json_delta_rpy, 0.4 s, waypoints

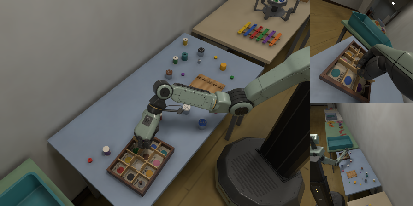R 740 -169 80, 9 -1 -100, 85 52 7, 0, tips 19 46 148, 30 64 150, 8 64 149, -13 52 67. Base. Camera 916 355 1025, -25 -59 -77, -90 43 -4

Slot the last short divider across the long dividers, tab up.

{"arm": {"position": {"x": -1.0, "y": 0.0, "z": -5.2}, "rotation": {"roll": 1.5, "pitch": 1.1, "yaw": 0.0}, "thumb": {"thumb_x": 1.2, "thumb_y": 17.3, "thumb_z": -6.1}, "index": {"index_x": -1.2, "index_y": -8.4, "index_z": -3.2}, "middle": {"middle_x": -1.1, "middle_y": -9.7, "middle_z": -4.9}, "ring": {"ring_x": 0.0, "ring_y": 0.1, "ring_z": 0.0}}}
